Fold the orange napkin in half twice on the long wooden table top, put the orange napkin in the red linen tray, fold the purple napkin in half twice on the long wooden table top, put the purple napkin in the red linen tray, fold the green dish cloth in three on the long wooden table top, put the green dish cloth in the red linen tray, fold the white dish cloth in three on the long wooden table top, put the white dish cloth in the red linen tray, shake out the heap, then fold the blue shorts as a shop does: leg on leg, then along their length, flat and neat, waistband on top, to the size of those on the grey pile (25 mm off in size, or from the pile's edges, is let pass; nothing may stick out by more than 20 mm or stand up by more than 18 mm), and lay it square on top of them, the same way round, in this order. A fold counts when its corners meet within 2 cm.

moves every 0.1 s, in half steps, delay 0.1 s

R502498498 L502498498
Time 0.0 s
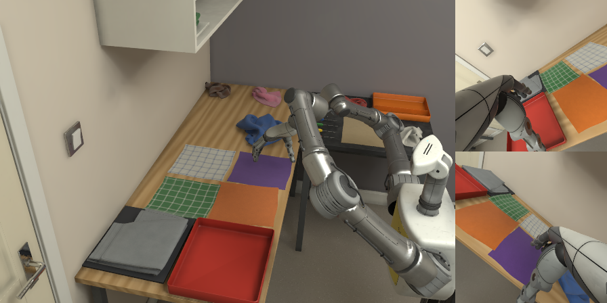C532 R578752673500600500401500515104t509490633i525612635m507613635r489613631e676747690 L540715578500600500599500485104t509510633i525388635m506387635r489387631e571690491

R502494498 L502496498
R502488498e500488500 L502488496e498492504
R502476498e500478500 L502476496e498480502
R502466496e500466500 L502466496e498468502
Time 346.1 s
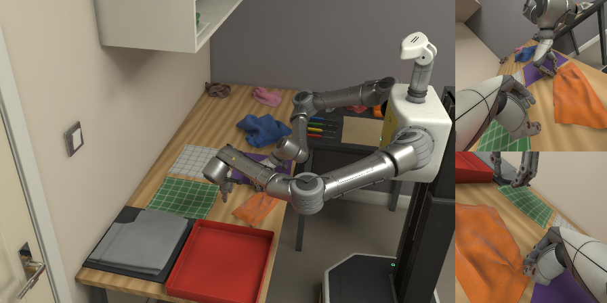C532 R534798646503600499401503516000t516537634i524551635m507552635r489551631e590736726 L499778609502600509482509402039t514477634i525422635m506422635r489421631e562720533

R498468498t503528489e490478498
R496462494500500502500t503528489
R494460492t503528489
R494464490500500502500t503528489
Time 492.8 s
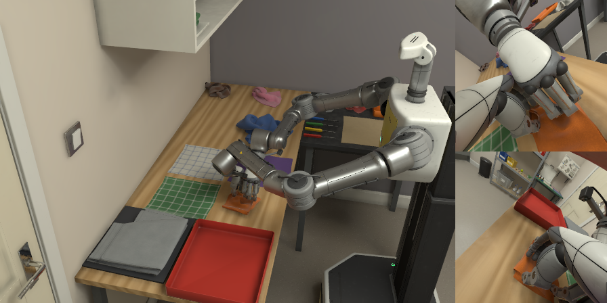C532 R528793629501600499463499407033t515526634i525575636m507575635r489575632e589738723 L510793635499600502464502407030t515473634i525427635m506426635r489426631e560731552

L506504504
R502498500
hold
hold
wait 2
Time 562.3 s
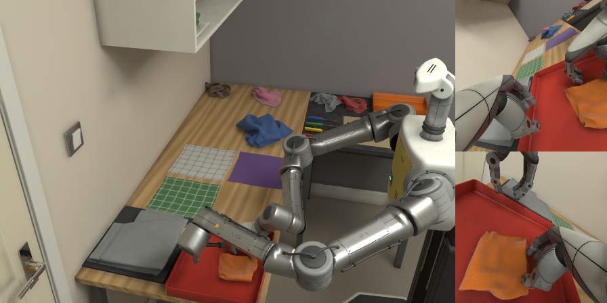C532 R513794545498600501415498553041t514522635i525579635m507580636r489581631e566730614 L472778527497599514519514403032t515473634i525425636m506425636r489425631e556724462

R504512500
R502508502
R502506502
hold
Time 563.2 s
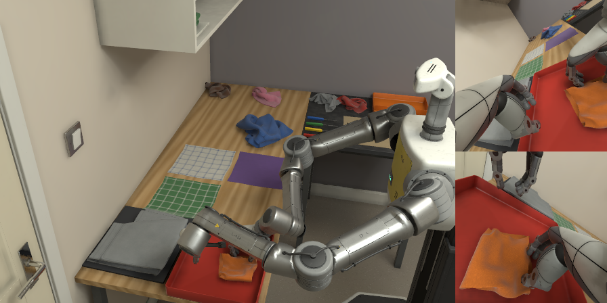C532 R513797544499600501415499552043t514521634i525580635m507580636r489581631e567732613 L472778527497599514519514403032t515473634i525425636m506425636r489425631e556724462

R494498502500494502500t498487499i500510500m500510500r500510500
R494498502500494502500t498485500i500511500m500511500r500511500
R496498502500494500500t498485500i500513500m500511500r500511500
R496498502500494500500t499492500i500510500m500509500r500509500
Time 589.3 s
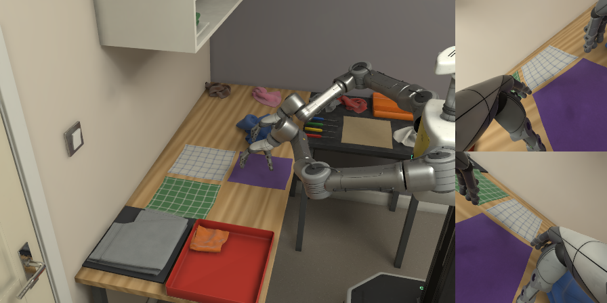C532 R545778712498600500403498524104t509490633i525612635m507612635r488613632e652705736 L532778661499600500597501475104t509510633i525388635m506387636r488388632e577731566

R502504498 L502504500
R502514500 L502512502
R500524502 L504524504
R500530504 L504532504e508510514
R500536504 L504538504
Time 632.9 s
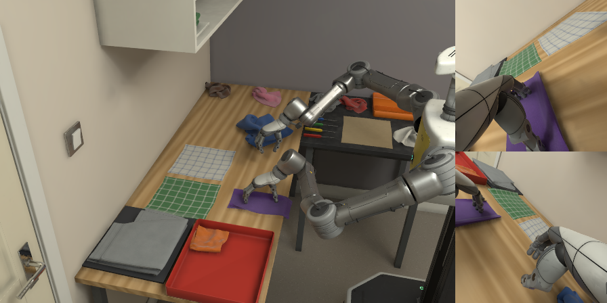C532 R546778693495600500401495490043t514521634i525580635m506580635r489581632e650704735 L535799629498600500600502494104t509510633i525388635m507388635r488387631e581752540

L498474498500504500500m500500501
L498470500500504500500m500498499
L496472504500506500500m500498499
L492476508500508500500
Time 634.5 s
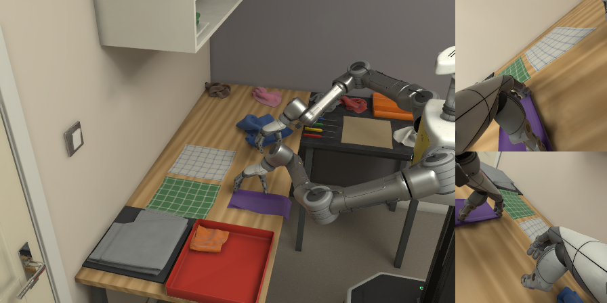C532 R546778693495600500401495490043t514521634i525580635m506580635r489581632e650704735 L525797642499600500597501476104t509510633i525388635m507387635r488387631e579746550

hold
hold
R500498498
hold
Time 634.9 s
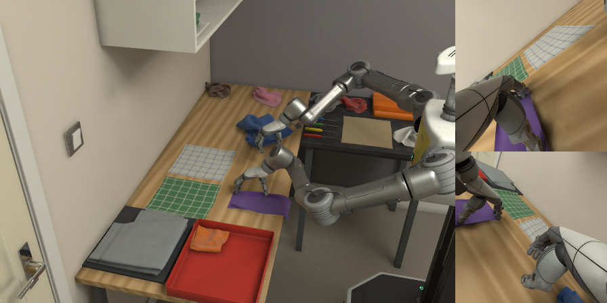C532 R546778693495600500401495490043t514521634i525580635m506580635r489581632e650704735 L526799642499600500597501476104t509510633i525388635m507387635r488387631e580747550

Lm500501501
hold
hold
R502498486496502502500t500498500i500502500m500502500r500502500 L500490496t501494501i500504500m500503500r500502500
R504498474494504504500t500497500i500503500m500503500r500503500 L502478496t501491501i500508501m500506500r500506500
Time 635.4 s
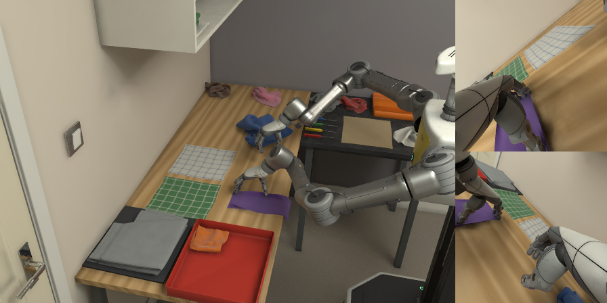C532 R546778692494600498401494490044t514521634i525581635m506581635r489581632e650705735 L526798642498600500597502476104t509509633i525389635m507388636r488387631e579746550

R506500460490508504500 L504464496502500500500t502489501i500510501m500509500r500509500
R508500448488510504500e492528494 L506456492t502489500i500510500m500510500r500510500
R508502438484512506500e490536492 L508454480508500504500t502490500i500510500m500510500r500510500
R508502432482512508500e492542492 L510456466514502506500t502490500i500510500m500510500r500510500
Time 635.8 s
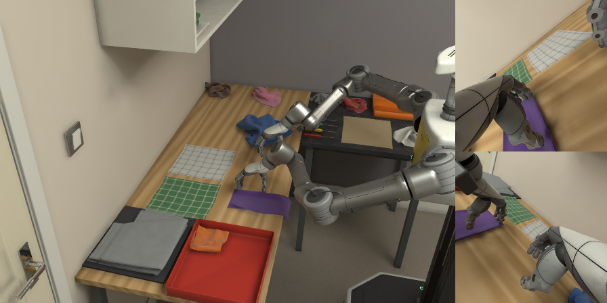C532 R546778682490599490401490498048t513519634i525583635m506583636r489583632e650710734 L526790640497600503597503476077t511495634i525402636m507400635r489399631e578744546

R510504430482512508500 L516462450516502506500t502490500i500510500m500511500r500511500
R510502430484512508500 L520464440518500506500t502490500i500511500m500511500r500511500e502508416
R512504432486512510500 L524474436518500506500t501496500i500504500m500511500r500511500
R514504430490510512500 L526480436518502506500t500497500i500504500m500505500r500505500
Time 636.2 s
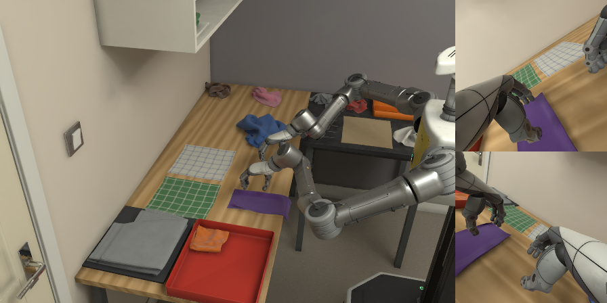C532 R548779667483596480402484509048t513519634i525583635m506583636r489584632e649721732 L530783629492598515596512476054t513484634i525414636m507414636r489413631e578747528

R514504430492508512500 L530488442518504506500t500501500i500501500m500500499r500503500
R514504430492508512500 L534492448518504508500t500490499i500508499m500502499r500501500
R516504430492508512500e486558472 L540494450518504510500t500500501i500502500m500502500
R516504430492508512500e486558468 L544496452520504510500t500498500i500502500m500501500
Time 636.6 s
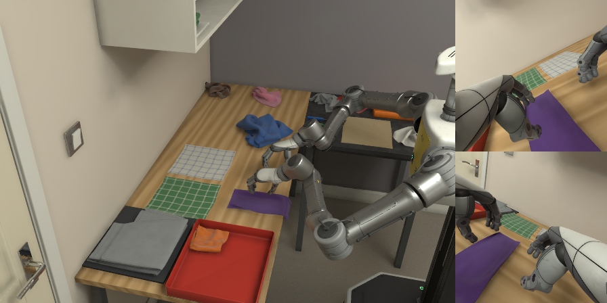C532 R550780652473593476404476516048t513519634i525583635m506583636r489584632e647734728 L536781619486595528595521476045t514479634i525419635m507417635r489416631e585753511

R516502434492508512500e488556468 L546500458518504508500t500503500i500498500m500500501
R516502442494506512500e490552468 L544500464516504508500
R512502456494506508500e492540474 L536500472514502506500
R510502468496504506500 L526502480510502504500
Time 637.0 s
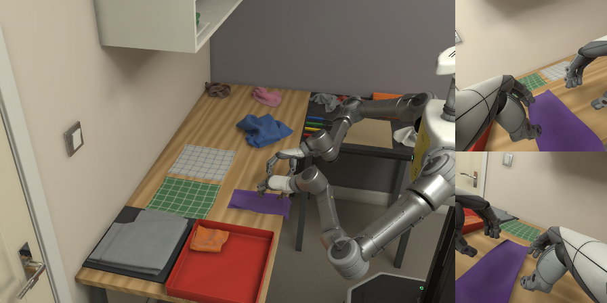C532 R552780640464589473407470522048t513519634i525583635m506583636r489584632e645744721 L545780611481590540593530477048t513482634i525418635m507417636r489416631e594758499

R506500484 L516502490
hold
hold
hold
R502498498
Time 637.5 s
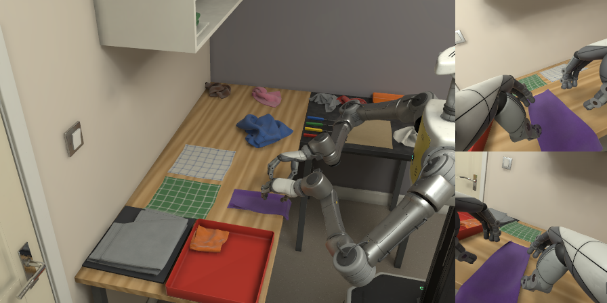C532 R553780638463589472408469523048t513519634i525583635m506583636r489584632e645746720 L546781610481589542592531477049t513482634i525418635m507417636r489416631e596760497

R500498498 L500498500
R492500498 L494498502
R482502500500500498500 L484500506
R472504500498500496500 L472504510500500498500e484488514
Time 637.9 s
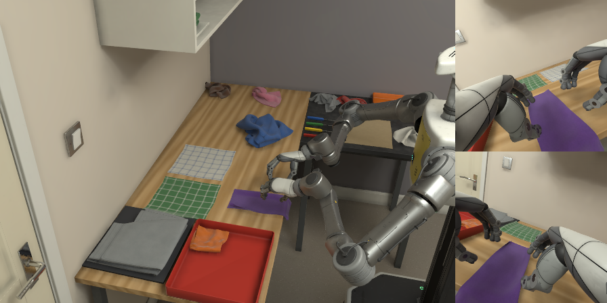C532 R551781638464589472408470523048t513519634i525583635m506583636r489584632e643746719 L544781611481589542592531476049t513482634i525418635m507417636r489416631e595759498

R464504500498500496500 L464506512500500496500
R458510500498500496500 L462508512498500494500
R458512502500500496500 L462512512498500494500
R462516500500500496500e474494482 L464516512500498496500
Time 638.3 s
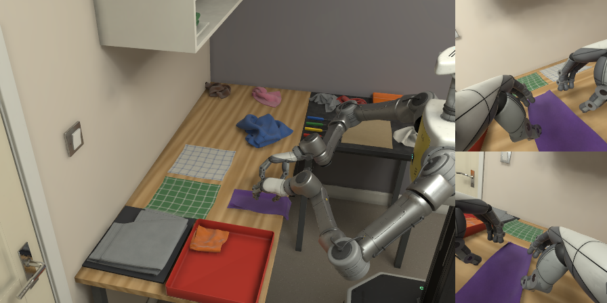C532 R542783638467590471406473523048t513519634i525583635m506583636r489584632e639745716 L536783613485590541593526476049t513482634i525417635m507417636r489416631e591757502

R466520500498502496500 L468518512500498496500
R470522502498502496500 L472520510498500496500
R476522502500500496500 L478522508498500496500
R482524502500500496500 L482524504500500496500
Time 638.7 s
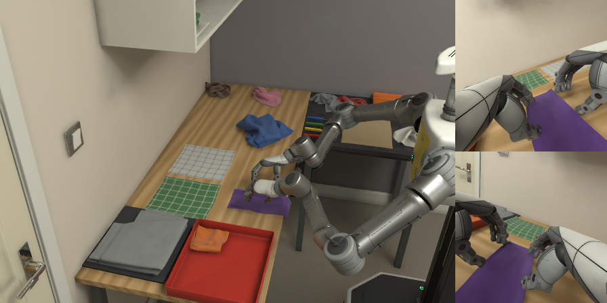C532 R535788639470591471406477524048t513519634i525583635m506583636r489584632e635745713 L530788616488591540594523476049t513482634i525417635m507417636r489416631e589757506

R486526500498500496500 L486526504500500496500
R490528500 L490528502e498504512
R494528502 L494528502
R498524502 L498524500
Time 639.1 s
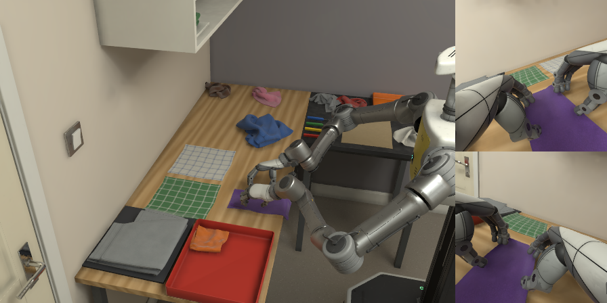C532 R533795639472591470405479524048t513519634i525583635m506583636r489584632e634747711 L527794616490591539595521476049t513482634i525417635m507417636r489416631e589758507

R500518500 L500518500
R500508500500500500500
hold
hold
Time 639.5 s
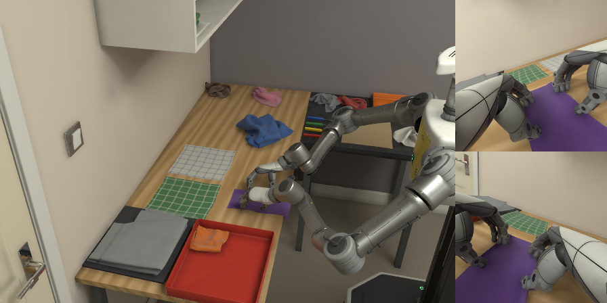C532 R532797639472591470405479524048t513519634i525583635m506583636r489584632e635749710 L527797617490591540595521476048t513481634i525417635m507417636r489416631e590759508

hold
R498504502 L498500500t500500501
R496504502 L496500500
R492502504e492494496 L492500502
R488502504t500499501 L490502502
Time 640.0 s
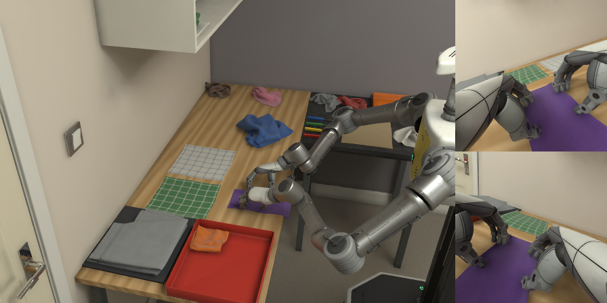C532 R532797639473591469405479524048t513519634i525583635m506583636r489584632e634748710 L526796617490591540595521476048t513481634i525417635m507417636r489416631e590759509

R486502504 L488502502
R488504504 L490502502
R488506504t500501500 L492502502
R492506504t500502500 L494502502
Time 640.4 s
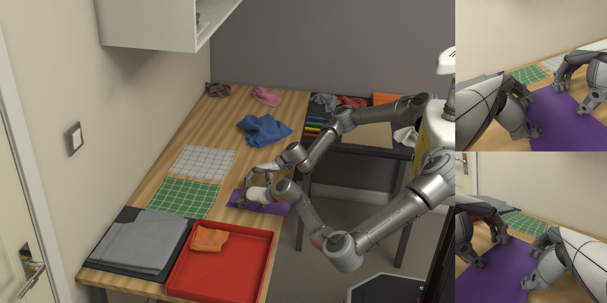C532 R529796640473591469405480524051t513516635i525583635m506583636r489584632e632747709 L524796617490591539595521476048t513481634i525417635m507417636r489416631e589758510

hold
R498506502t501503500
Rt501504499 Lt500500499
hold
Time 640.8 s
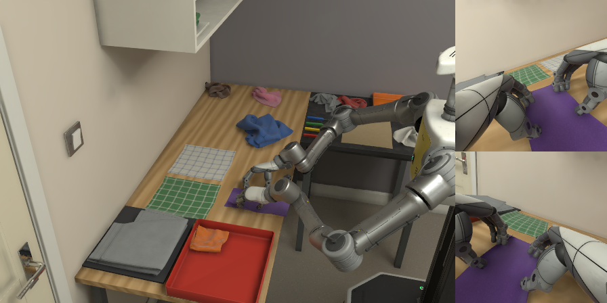C532 R528797640473591469405480524050t513517634i525583635m506583636r489584632e632747708 L523797617490591539595521476048t513481634i525417635m507417636r489416631e589758510

hold
R504492502502500504500t500502500 L504490500500500502500t500501500
R508478504 L506476498500500504500
R516466502502500506500t500500501 L512466496502500506500
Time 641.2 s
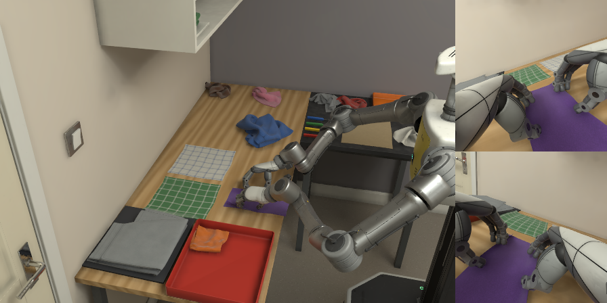C532 R528795640472591470405479524047t514520634i525583635m506583636r489584632e633747709 L523795617489591539595522476048t513481634i525417635m507417636r489416631e589758509

R524462500502500508500t500498500 L522462492502500508500
R536466494502500512500e520504516 L536468490504500512500e512506478
R546472490502500516500t500499500e528514516 L546474488504500516500
R558480488504500518500e534526514 L558480486504500518500
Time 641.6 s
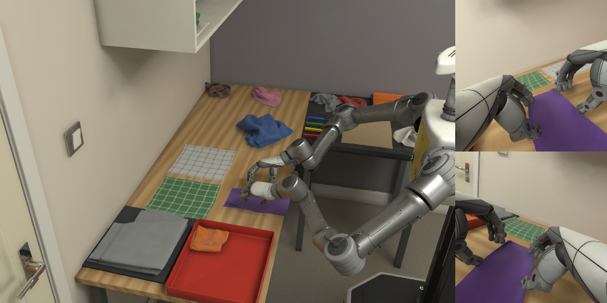C532 R535788640464589472408470524048t513519634i525583635m506583636r489584632e637747713 L530788615481589541592530477048t513482634i525417635m507417636r489416631e592759504

R566484484504500518500e538532510 L566486486504500518500
R568488482504500518500 L570490486504500516500
R566492482504500518500 L568494486504502518500
R566500482506500520500 L566502486506502520500
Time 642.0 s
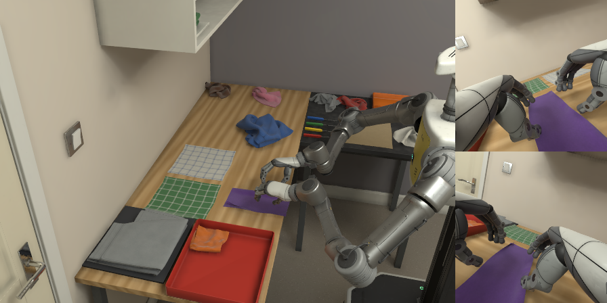C532 R548785636452584475412457523048t513519634i525583635m506583636r489584632e646755715 L543785612469584544588543478048t513482634i525417635m507417636r489416631e601767499

R562506484506498524500e546544498 L562508486506500522500e558544480
R558512486506498524500e546540496 L556512488506500522500e558540482
R550514486504500520500e542538494 L550514490506500520500e556536484
R540514488504500516500 L540512492504502516500
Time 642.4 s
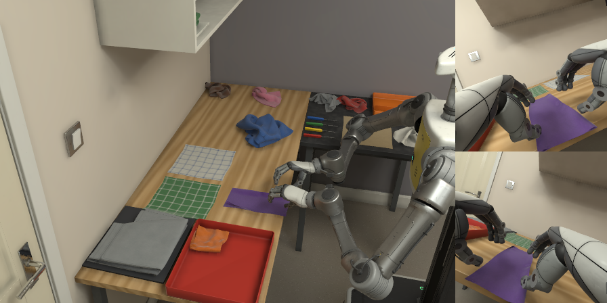C532 R560787633439577478421443520048t513519634i525583635m506583636r489584632e656764714 L554787609457577547580557480048t513482634i525417635m507417636r489416631e613775495

R530512492502500512500 L530510494502502512500
R516506496 L516506498502500506500
hold
L502500500
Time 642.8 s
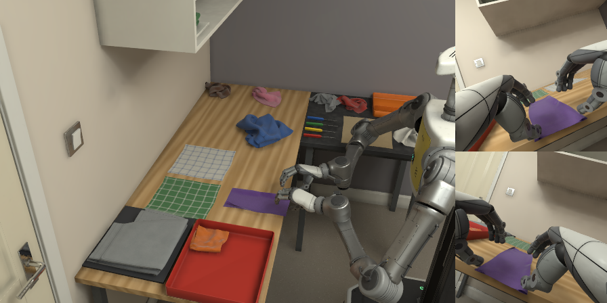C532 R563788633435573479424438520048t513519634i525583635m506583636r489584632e660767713 L558788608453574549577562481048t513482634i525417635m507417636r489416631e618778494

hold
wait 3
R502500500
hold
hold
